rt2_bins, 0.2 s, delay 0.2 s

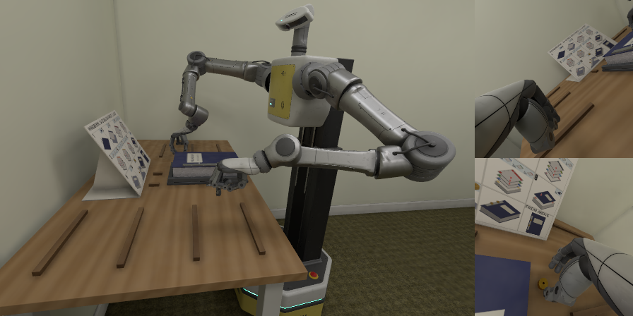R 545 -248 807, 0 0 -100, 82 -57 0, 38, tips 14 24 134, 26 78 135, 7 77 135, -11 44 71. L 469 365 863, 35 -13 -93, -87 32 -38, 0, tips 22 -47 87, 19 -52 134, 6 -47 80, -11 -43 72. Base. Camera 619 976 1180, -29 -90 -31, -95 29 6

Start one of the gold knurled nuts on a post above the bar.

0 127 128 117 128 128 128 161 128 128 128 128 128 128 128 128 128 128 128 128 128 128 128 128 128 128 255 128 128 128 128 128 128 128 128 128 128 128 128 128 128 128
